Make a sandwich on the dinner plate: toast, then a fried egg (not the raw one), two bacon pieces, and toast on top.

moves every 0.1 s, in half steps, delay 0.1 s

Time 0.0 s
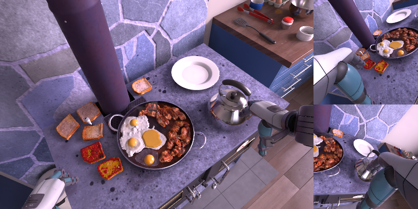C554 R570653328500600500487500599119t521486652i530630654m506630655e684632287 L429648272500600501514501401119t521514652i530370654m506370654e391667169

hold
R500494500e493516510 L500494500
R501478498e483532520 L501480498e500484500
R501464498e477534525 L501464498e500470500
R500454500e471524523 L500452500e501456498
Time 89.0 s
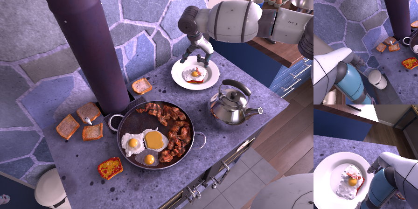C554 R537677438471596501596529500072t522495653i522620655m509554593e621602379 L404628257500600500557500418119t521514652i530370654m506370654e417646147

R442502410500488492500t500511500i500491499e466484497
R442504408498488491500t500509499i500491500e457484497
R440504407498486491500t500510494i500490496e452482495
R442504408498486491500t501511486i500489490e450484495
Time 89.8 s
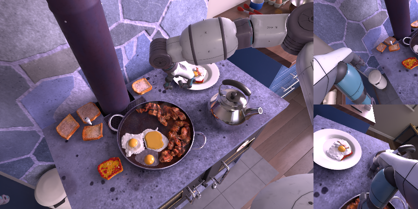C554 R512679398484599498597516521031t524523636i524594640m509554593e601594376 L404628257500600500557500418119t521514652i530370654m506370654e417645147

R444524410502478486500t500504499i500497499
R449532420504478486500t500504500i500497500
R456538432503480488500t500503501i500499500
R469532452502486492500t501500499i501494498m500500499
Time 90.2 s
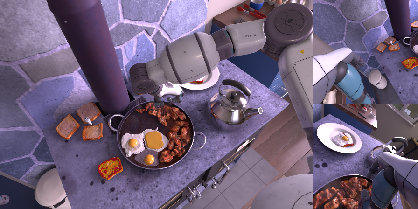C554 R500683379495600499593505537022t524528633i525587635m509554593e583592373 L404628257500600500557500418119t521514652i530370654m506370654e417645147

R481522470502490494500t500499500i500499500m500500501
R493510486t500502499i500499500
Rt500503499i500498499m499500500
Rt501509497i502491497m500500496
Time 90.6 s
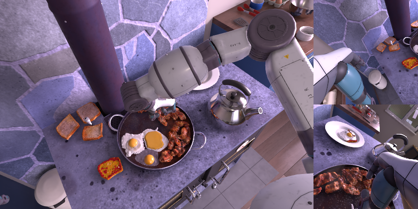C554 R495688371500600500590500544020t524529633i525584635m509554593e574594371 L404628257500600500557500418119t521514652i530370654m506370654e417646147

R499500502t500501500i500500501m500501500
R498504501t500503500i500499500m501500500
R497522505500502500500t500498502i499505502m500500502
R495542509500506500500t500499501
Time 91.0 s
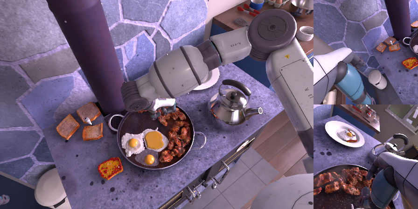C554 R495689372500600500590500544013t524534632i526581635m509554592e574594371 L404628257500600500557501418119t521514652i530370654m506370654e417646147

R494554509498508499500
R494558509498506499500
R494552507
R497544503
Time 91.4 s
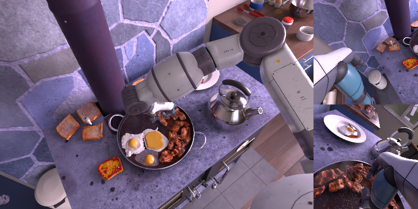C554 R494699373500600499592500540015t524533633i526583635m509554592e571602373 L404628257500600500557501418119t521514652i530370654m506370654e417646147

R500536500502500501500
R500532500
R500522500
R500512500
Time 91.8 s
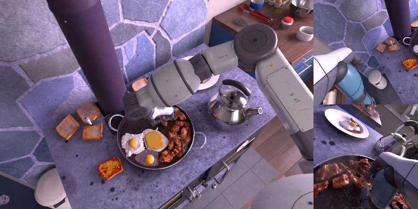C554 R494708374500600500592500540015t524533633i526583635m509554592e569607374 L404628257500600500557501418119t521514652i530370654m506370654e417646147

R500506500
R500506500
hold
Rt500502500i500499501
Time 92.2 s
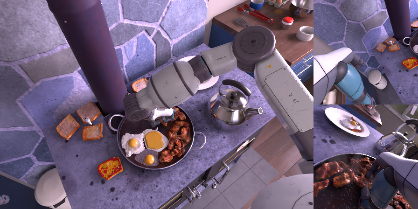C554 R494709374500600500592500540015t524533633i526583635m509554592e568608374 L404628257500600500557501418119t521514652i530370654m506370654e417646147

Rt499505500i500496501
hold
Ri500496501
Rt500502500i500496501
R500506500i501496501
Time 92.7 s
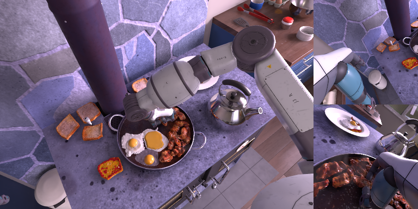C554 R494709374500600500592500540009t524537633i526579635m509554592e568608374 L404628257500600500557501418119t521514652i530370654m506370654e417646147

Rt501502499i500500501
Rt501504499i500501500
hold
Rt500505500
hold
Rt500504500i500501501
Rt500504499
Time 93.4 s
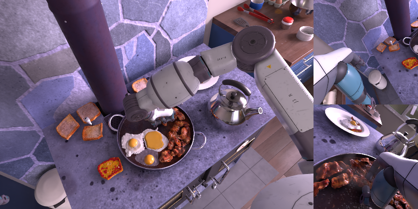C554 R494709374500600500592500540006t524540634i526578634m509554592e568608374 L404628257500600500557501418119t521514652i530370654m506370654e417646147

Rt500505499
R502506501
Rt500500499
Rt501505497i501495499m500500498
Rt501511494i501490496m500499496
Rt502515492i502487495
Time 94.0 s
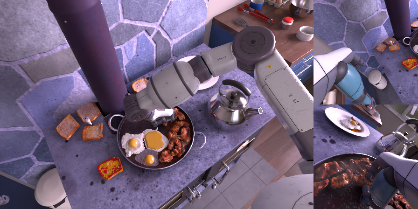C554 R494709374500600500592500540003t524542634i527577634m509554592e568608374 L404628257500600500557501418119t521514652i530370654m506370654e417646147

Rt502514493i502488495m500500496
R500504500t502512494m500500496
R500504500i502491497m500500496
Ri501491497m500500496
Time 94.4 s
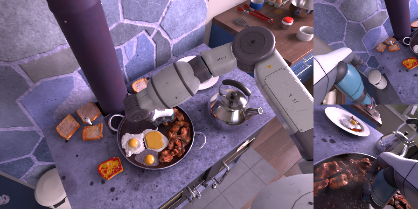C554 R494710374500600500592500540000t524548631i528573632m509554586e569608374 L404628257500600500557501418119t521514652i530370654m506370654e417646147

Rt502511496i501490497m500500496
Rt502511495m500500496
Ri502490496
R500494500t502512495i502489496m500501498
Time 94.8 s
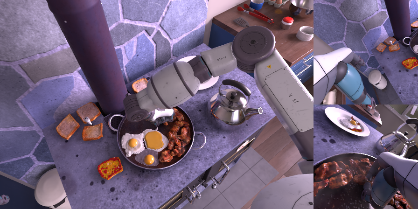C554 R494710374500600500592500540000t524549631i527572633m509554581e569608374 L404628257500600500557501418119t521514652i530370654m506370654e417646147

R500476500m500501498
R499454502m500502498
R500436500t503513494i502488495e515458492
R501434498e505440481
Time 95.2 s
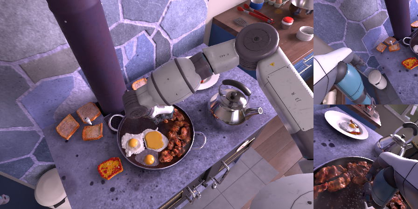C554 R494703374500600500592500540000t523549632i528572634m509555579e570606374 L404628257500600500557500418119t521514652i530370654m506370654e417646147

R499446498e500440477
R498466499i502488494e498464485
R499486502
Rt504514493
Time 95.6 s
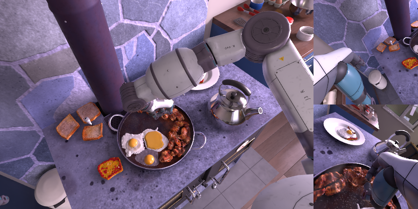C554 R494693374500600500592500540000t523549632i528571634m509556579e571595370 L404628257500600501557501418119t521514652i530370654m506370654e417646147

hold
hold
hold
R502494507500494500500
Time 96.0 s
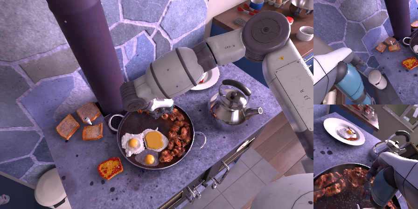C554 R494693374500600500592500540000t523549632i528571634m509556579e571595370 L404628257500600500557501418119t521514652i530370654m506370654e417646147

R508490517499484502500
R514484526497476503500
R518482532497468503500
R519480538499464504500
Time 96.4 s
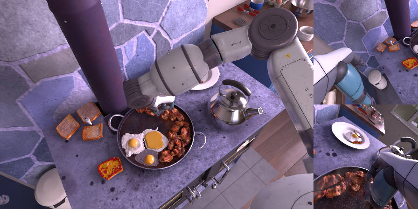C554 R496690378499600498585502552000t523550632i528571634m509556579e575593371 L404628257500600500557501418119t521514652i530370654m506370654e417646147

R520482541499464504500e556484507
R520484543497464503500e561484506
R521486543497464503500
R520490541497464503500e567508514
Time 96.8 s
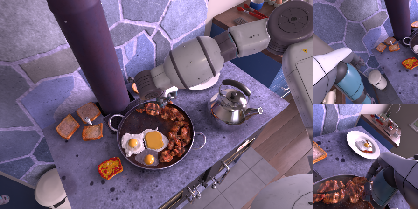C554 R500686387498600495568505573000t523550632i528571634m509556579e587590373 L404628257500600501557501418119t521514652i530370654m506370654e417646147

R519492538497462503500e571528521
R518494540497462503500e569532521
R520496541497464503500i502488494e567518512
R518500540497464503500
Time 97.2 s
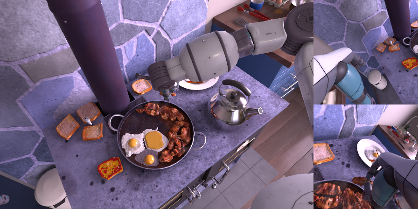C554 R504685396498600492544508589000t523550632i528571634m509556579e601595377 L404628257500600501557501418119t521514652i530370654m506370654e417646147

R520498541497464503500
R520498543497464503500
R520500543495464503500i502488494
R520502543495464503500e556514501
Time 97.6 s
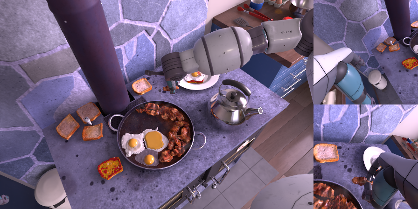C554 R508684404500599489518511598000t523550632i528571634m509556579e614598378 L404628257500600501557501418119t521514652i530370654m506370654e417646147

R521502545497462503500e554512498
R521500545497462503500
R520500543495464503500
R520500543496464501500
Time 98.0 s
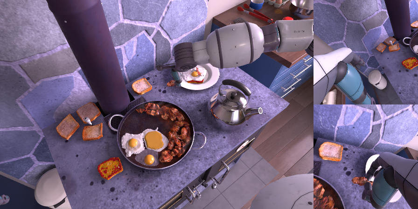C554 R513684414503599486490514598000t523550632i528570634m509556579e626601378 L404628257500600501557501418119t521514652i530370654m506370654e417646147

R519500545496464501500
R519500545496464501500e532516498
R518500542496464499500
R520500543498464499500
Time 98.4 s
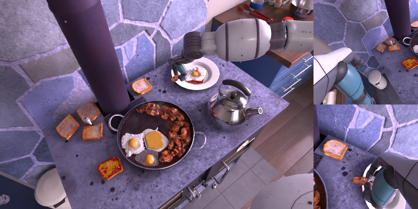C554 R517684423508598484463518591000t523550632i528570634m509556579e633606378 L404628257500600500557501418119t521514652i530370654m506370654e417646147

R520500543498464499500
R520500543496464499500
R518500542496462499500e505516503
R518502540496462499500
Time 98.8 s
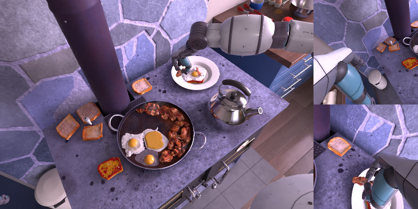C554 R522685432514598484440521577000t523550632i528570634m509556579e637610379 L404628257500600501557501418119t521514652i530370654m506370654e417646147

R516500540496464499500i501488494
R517504538496464499500
R517502538498464499500
R518506540499464498500
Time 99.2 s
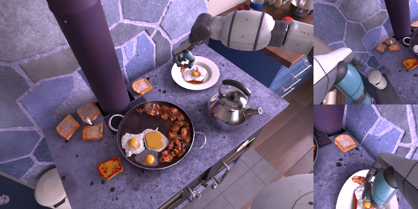C554 R526685441520597486421524557000t523550632i527570634m509556579e636615380 L404628257500600500557501418119t521514652i530370654m506370654e417646147

R519506545499462496500e477518508
R521506545499462496500e470516511
R521508545499464496500e468518510
R518508540499468498500e468518510
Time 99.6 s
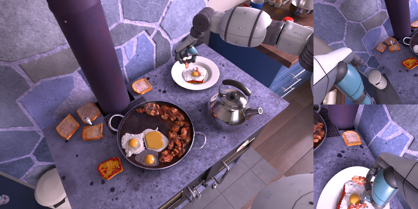C554 R531686451525596491409527532000t523550632i527570634m509556579e632619382 L404628257500600500557501418119t521514652i530370654m506370654e417646147

R514510533499470498500e469512506
R510506523499478498500e476510504
R507506514499486496500
R504496509501492498500
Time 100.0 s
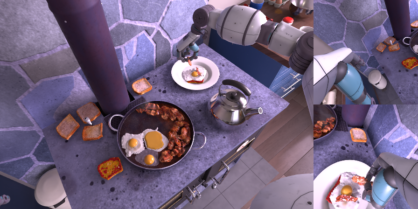C554 R533688457528596495405529514000t523550632i527570634m509556579e626623383 L404628257500600500557501418119t521514652i530370654m506370654e417646147

hold
hold
hold
R504516486
R507534475
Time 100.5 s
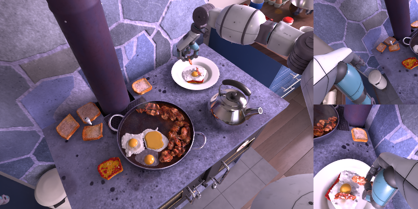C554 R534688458529596496405529512000t523550632i527570634m509556579e624623384 L404628257500600500557501418119t521514652i530370654m506370654e417646147

R510544470
R510542472
R508538479e523510498
R504532486e510504501
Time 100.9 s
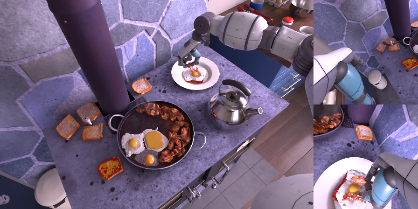C554 R536696452529596497405530512000t523550632i527570634m509556579e630626383 L404628257500600500557501418119t521514652i530370654m506370654e417646147

R500526494
R501522496
R501514498t503507496i501493497m500499503
R500506500t502496499i500503500m500500507
